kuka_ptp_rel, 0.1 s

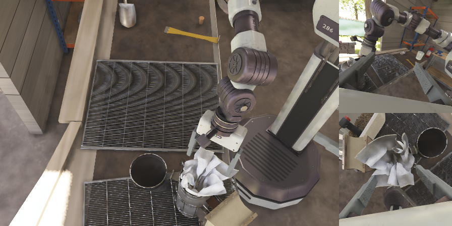R joints 105 5 -108 60 -69 9 -47, 681 -32 241, 30 8 -95, 27 -96 0, 104. L joints 48 50 -15 106 -65 39 -116, 487 137 418, 5 -99 -11, -100 -5 -4, 104. Torso joints 808. Camera 1034 143 1056, -39 -37 -84, -71 70 3

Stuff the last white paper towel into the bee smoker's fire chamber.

R: PTP_REL {A1 -0.76, A2 0.06, A3 -0.14, A4 0.19, A5 0.56, A6 -0.66, A7 0.12}
L: PTP_REL {A1 -0.05, A2 0.03, A3 0.07, A4 0.07, A5 0.03, A6 0.01, A7 0.04}
